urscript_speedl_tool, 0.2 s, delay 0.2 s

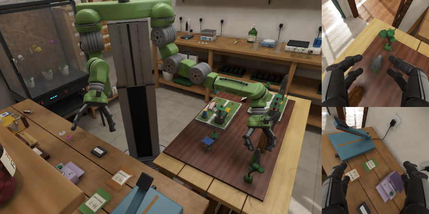R -291 493 621, -4 71 -70, -88 -36 -31, 126, tips 18 -74 147, 18 74 147, -18 74 147, -18 -74 147. L 411 677 660, -5 80 -60, -100 -1 7, 60, tips 18 38 146, 18 -39 146, -18 -38 146, -18 38 146. Base. Camera 793, -3 55 84, 100 5 0

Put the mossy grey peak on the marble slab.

speedl(in_tool([0.000, 0.000, 0.000, 0.00, 0.00, 0.00]), a=5) # right
rq_move(0) # right
set_thumb([0.000, 0.000, 0.000]) # right
set_index([0.000, 0.000, 0.000]) # right
set_middle([0.000, 0.000, 0.000]) # right
set_ring([0.000, 0.000, 0.000]) # right
speedl(in_tool([-0.018, 0.009, 0.075, 0.04, -0.01, 0.03]), a=5) # left
rq_move(133) # left
set_thumb([0.000, 0.000, 0.000]) # left
set_index([0.000, 0.000, 0.000]) # left
set_middle([0.000, 0.000, 0.000]) # left
set_ring([0.000, 0.000, 0.000]) # left
set_base([0.000, 0.000, 0.00])
